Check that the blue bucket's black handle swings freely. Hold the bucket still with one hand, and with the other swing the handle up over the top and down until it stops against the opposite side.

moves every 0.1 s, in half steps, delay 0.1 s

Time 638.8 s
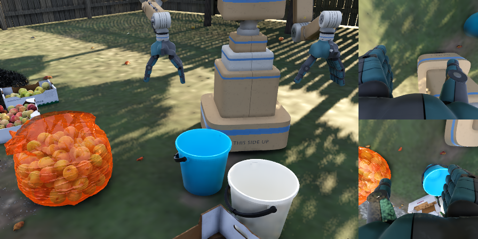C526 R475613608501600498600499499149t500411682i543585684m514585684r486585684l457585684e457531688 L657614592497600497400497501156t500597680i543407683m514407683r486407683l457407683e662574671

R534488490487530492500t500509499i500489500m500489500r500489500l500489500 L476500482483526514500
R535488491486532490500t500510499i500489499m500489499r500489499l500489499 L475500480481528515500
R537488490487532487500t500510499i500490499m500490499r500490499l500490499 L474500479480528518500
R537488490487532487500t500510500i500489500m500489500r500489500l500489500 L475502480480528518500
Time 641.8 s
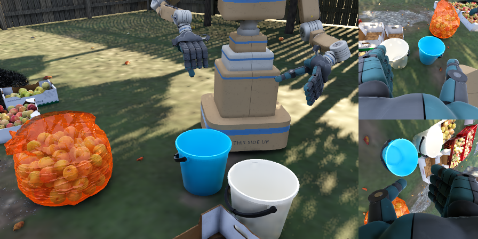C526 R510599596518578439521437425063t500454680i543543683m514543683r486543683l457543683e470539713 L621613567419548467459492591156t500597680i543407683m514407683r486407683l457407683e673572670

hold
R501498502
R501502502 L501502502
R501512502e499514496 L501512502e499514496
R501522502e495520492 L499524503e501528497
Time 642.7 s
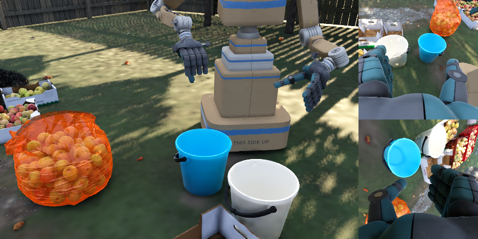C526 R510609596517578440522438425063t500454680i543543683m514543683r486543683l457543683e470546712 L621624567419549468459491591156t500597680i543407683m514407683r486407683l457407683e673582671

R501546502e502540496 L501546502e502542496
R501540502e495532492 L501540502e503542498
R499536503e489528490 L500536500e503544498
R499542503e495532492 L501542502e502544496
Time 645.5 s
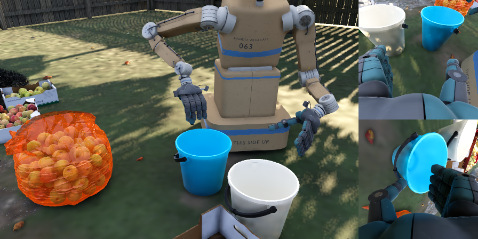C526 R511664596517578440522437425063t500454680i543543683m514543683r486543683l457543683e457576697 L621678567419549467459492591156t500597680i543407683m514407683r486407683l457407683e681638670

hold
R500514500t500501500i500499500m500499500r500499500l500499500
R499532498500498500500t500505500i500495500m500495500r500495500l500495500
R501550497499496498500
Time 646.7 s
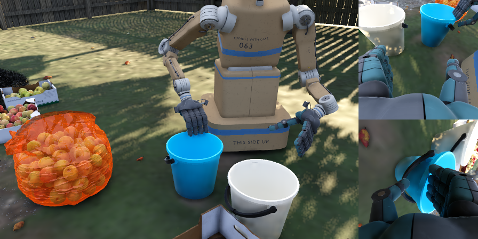C526 R513683593524573436520432430049t500463680i543538684m514538684r486538684l457538684e478601708 L621678567419549467459492591156t500597680i543407683m514407683r486407683l457407683e680638670

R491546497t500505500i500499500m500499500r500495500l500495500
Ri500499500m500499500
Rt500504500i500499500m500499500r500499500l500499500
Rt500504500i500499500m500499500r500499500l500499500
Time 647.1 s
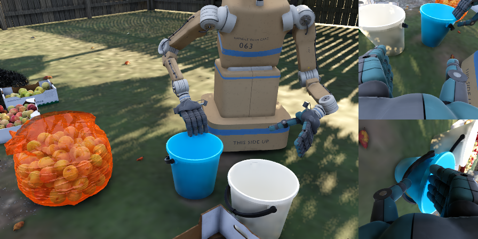C526 R513684593526572436519431430046t500468680i543540683m514540683r486540683l457540683e478601707 L621678567419549467459492591156t500597680i543407683m514407683r486407683l457407683e680638670

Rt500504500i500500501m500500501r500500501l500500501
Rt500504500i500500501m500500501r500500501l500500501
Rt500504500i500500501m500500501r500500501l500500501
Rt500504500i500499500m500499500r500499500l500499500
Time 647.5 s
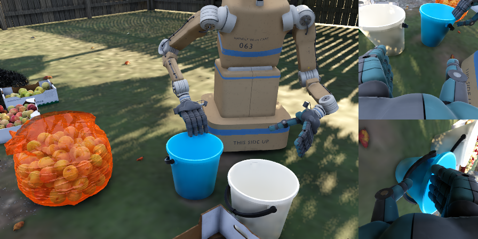C526 R513684593526572436520431430046t500472680i543544684m514544684r486544684l457544684e478602707 L621678567419549467459492591156t500597680i543407683m514407683r486407683l457407683e680638670

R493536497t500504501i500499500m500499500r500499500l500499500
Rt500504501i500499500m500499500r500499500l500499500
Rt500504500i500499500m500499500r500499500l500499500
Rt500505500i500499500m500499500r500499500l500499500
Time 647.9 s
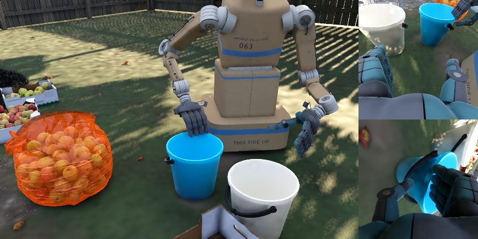C526 R513685593525573436520432430046t500476681i543548683m514548683r486548683l457548683e479602707 L621678567419549467459492591156t500597680i543407683m514407683r486407683l457407683e680638670

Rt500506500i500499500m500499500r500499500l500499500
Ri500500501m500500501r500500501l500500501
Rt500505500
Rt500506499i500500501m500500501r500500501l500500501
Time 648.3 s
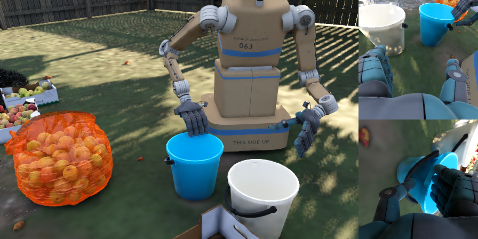C526 R513685593525573436521432430044t500480681i543551683m514551683r486551683l457551683e479603707 L621678567419549467459492591156t500597680i543407683m514407683r486407683l457407683e680638670

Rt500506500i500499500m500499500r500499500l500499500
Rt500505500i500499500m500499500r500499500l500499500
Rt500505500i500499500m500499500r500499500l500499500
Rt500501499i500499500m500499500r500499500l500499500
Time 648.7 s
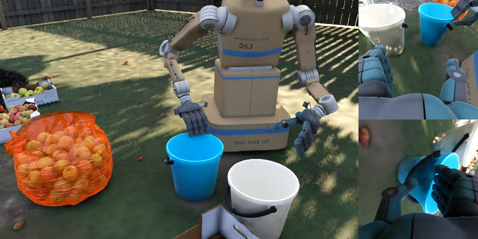C526 R513686593524573436521432430042t500486680i543554683m514554683r486554683l457554683e479603707 L621678567419549467459492591156t500597680i543407683m514407683r486407683l457407683e680638670

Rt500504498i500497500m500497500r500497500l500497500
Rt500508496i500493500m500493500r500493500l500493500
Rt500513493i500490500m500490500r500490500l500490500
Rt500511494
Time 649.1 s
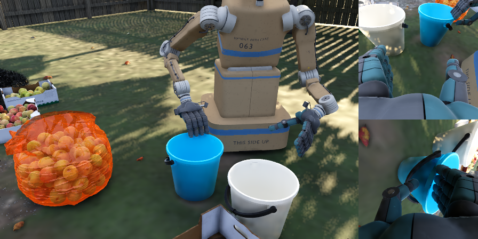C526 R513686592524573436521432430036t500492677i543554683m514554683r486554683l457554683e480604707 L621678567419549467459492591156t500597680i543407683m514407683r486407683l457407683e680638670

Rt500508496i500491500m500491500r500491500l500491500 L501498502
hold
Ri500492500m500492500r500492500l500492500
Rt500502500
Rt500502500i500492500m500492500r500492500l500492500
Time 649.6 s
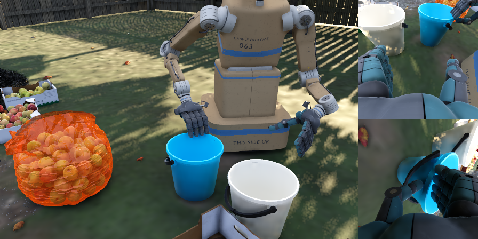C526 R513685592524573436521432430025t500501674i543551683m514551683r486551683l457551683e480604707 L621678567419549467459492591156t500597680i543407683m514407683r486407683l457407683e680638670

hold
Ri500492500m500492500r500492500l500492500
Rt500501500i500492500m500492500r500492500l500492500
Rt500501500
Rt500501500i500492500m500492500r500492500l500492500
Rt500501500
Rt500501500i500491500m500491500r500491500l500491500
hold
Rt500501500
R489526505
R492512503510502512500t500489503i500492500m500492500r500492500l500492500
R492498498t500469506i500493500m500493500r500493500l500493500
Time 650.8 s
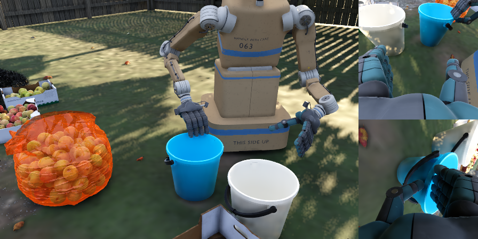C526 R513685592524573436520432430022t500502674i543550683m514550683r486550683l457550683e480604707 L621678567419549467459492591156t500597680i543407683m514407683r486407683l457407683e680638670

R488484496512504514500t500455507i500494501m500494501r500494501l500494501
R481474496514508515500t500461504
R468472495515514516500t500472501
R458476491513520516500t500483500i500498500m500499500r500499500l500499500
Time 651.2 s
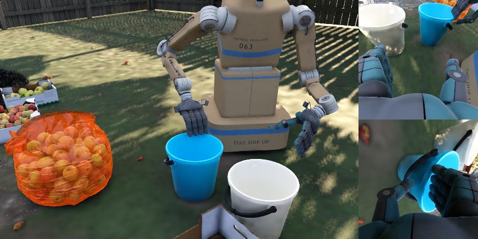C526 R510681591517579441522439424052t500466681i543544684m514544684r486544684l457544684e473601702 L621678567419549467459492591156t500597680i543407683m514407683r486407683l457407683e680638670

R465482482506518513500i500499500
R476486475501512509500t500495500i500500499
R488492482499506506500
hold
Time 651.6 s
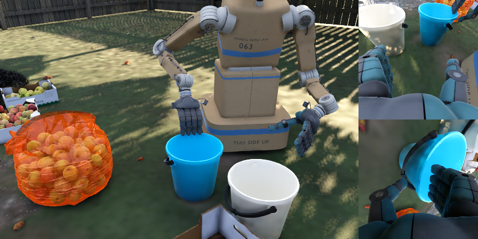C526 R503678587505582443518443420062t500455680i543543684m514543684r486543684l457543684e470601697 L621678567419549467459492591156t500597680i543407683m514407683r486407683l457407683e680638670

hold
hold
R496492512499504498500
R495486522498508497500
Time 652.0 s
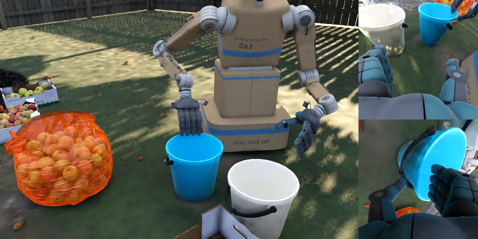C526 R503678586504582443517443420063t500454680i543543683m514543683r486543683l457543683e470601698 L621678567419549467459492591156t500597680i543407683m514407683r486407683l457407683e680638670

R505476523496510493500
R517468515492508491500 L500498500
R518472498492504491500
R512482485492502495500
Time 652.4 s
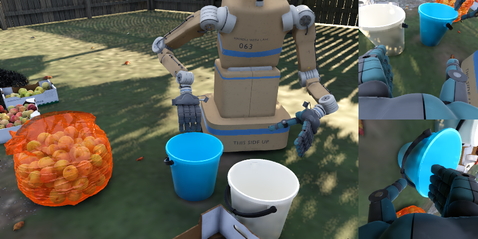C526 R505674590505579439509439421063t500454680i543543683m514543683r486543683l457543683e470596702 L621678567419549467459492591156t500597680i543407683m514407683r486407683l457407683e680638670

R505490485
hold
R500496500499500498500
hold
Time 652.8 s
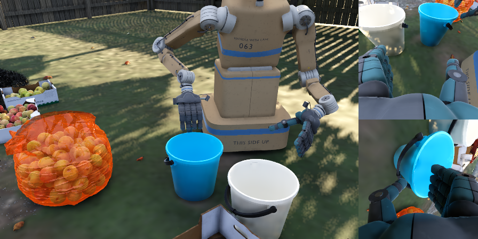C526 R506672588506578437508437423063t500454680i543543683m514543683r486543683l457543683e470597701 L621678567419549467459492591156t500597680i543407683m514407683r486407683l457407683e680638670

R501498502500500500500
hold
hold
R499512498t500503500i500497500m500497500r500497500l500497500
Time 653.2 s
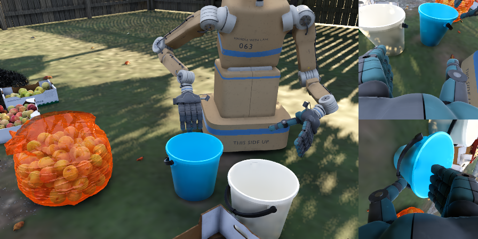C526 R506672588506578437508437423063t500454680i543543683m514543683r486543683l457543683e470597702 L621678567419549467459492591156t500597680i543407683m514407683r486407683l457407683e680638670

R499528496t500505500i500495500m500495500r500495500l500495500
R502544492
R502550489t500505500i500495500m500495500r500495500l500495500
R502546492t500505500i500495500m500495500r500495500l500495500
